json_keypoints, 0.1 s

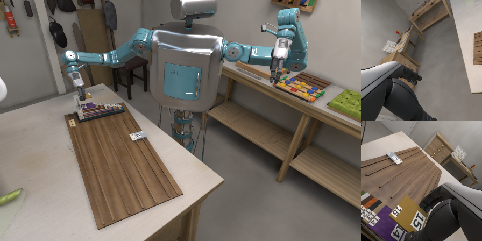R 218 -562 167, 1 0 -100, 74 67 1, 52, tips 16 12 124, 20 79 125, 4 79 125. L 314 411 510, 0 0 -100, -100 0 0, 96, tips 15 12 123, 21 -106 124, 4 -106 125. Base. Camera 1312 241 937, -79 -15 -59, -23 97 5
{"right": {"points": [217.1, -562.7, 286.9, 191.1, -586.6, 166.7, 244.5, -538.3, 167.1], "thumb": [16.1, 12.1, 124.4], "index": [19.8, 79.1, 125.1], "middle": [4.5, 79.3, 125.2]}, "left": {"points": [314.5, 411.4, 630.3, 256.4, 411.0, 510.3, 372.4, 411.0, 510.2], "thumb": [15.1, 12.0, 123.1], "index": [21.2, -105.7, 124.2], "middle": [4.1, -106.2, 125.3]}, "base": [0.0, 0.0, 0.000]}

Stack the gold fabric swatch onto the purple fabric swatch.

{"right": {"points": [207.6, -567.3, 281.9, 186.2, -586.3, 161.8, 228.7, -547.8, 161.9], "thumb": [16.7, 40.0, 118.6], "index": [19.4, 61.1, 122.2], "middle": [4.0, 69.2, 123.1]}, "left": {"points": [314.6, 411.6, 629.9, 256.5, 411.2, 510.0, 372.5, 411.2, 509.9]}}
